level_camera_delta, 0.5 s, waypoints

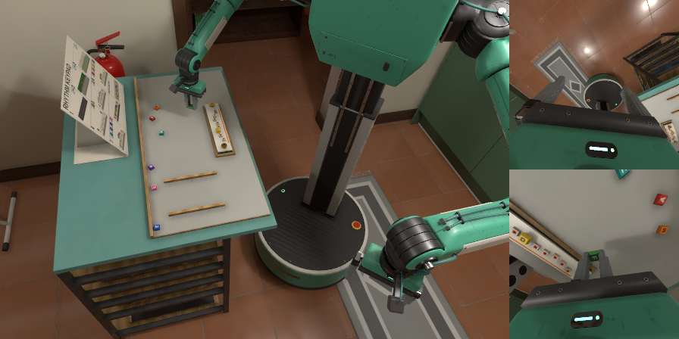R -187 980 1104, -1 100 0, -94 -1 34, 18. L 313 759 296, 1 100 0, -87 0 48, 110. Base. Camera 1063, 5 78 63, 100 -6 0

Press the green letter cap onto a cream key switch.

R593503442500441499497 L499500500 B500500500
